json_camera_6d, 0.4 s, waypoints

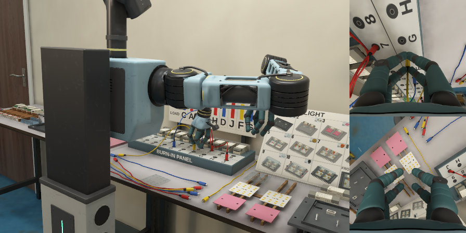R 275 46 1082, -23 96 14, -33 -21 92, 16, tips 19 -16 131, 19 16 131, -19 16 131, -19 -16 131. L 99 117 1397, -17 91 38, -77 12 -63, 0, tips 19 3 131, 19 -7 132, -19 -8 131, -19 8 131. Base. Camera 504, 3 -98 -22
{"right": {"position": [0.275, 0.046, 1.082], "rotation": [-0.914, -0.165, -0.371, -0.334, -0.214, 0.918], "gripper": 0.016, "thumb": [0.019, -0.016, 0.131], "index": [0.019, 0.016, 0.131], "middle": [-0.019, 0.016, 0.131], "ring": [-0.019, -0.016, 0.131]}, "left": {"position": [0.099, 0.117, 1.397], "rotation": [0.615, 0.398, -0.681, -0.770, 0.117, -0.627], "gripper": 0.000, "thumb": [0.019, 0.003, 0.131], "index": [0.019, -0.007, 0.132], "middle": [-0.019, -0.008, 0.131], "ring": [-0.019, 0.008, 0.131]}, "base": [0.000, 0.000, 0.000]}

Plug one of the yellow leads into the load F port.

{"right": {"position": [0.275, 0.046, 1.082], "rotation": [-0.914, -0.165, -0.371, -0.334, -0.213, 0.918], "gripper": 0.015, "thumb": [0.019, -0.016, 0.131], "index": [0.019, 0.016, 0.132], "middle": [-0.019, 0.016, 0.131], "ring": [-0.019, -0.016, 0.131]}, "left": {"position": [0.097, 0.125, 1.400], "rotation": [0.615, 0.399, -0.680, -0.770, 0.117, -0.628], "gripper": 0.000, "thumb": [0.019, -0.021, 0.114], "index": [0.019, 0.030, 0.105], "middle": [-0.019, 0.028, 0.106], "ring": [-0.019, -0.027, 0.105]}, "base": [0.000, 0.000, 0.000]}
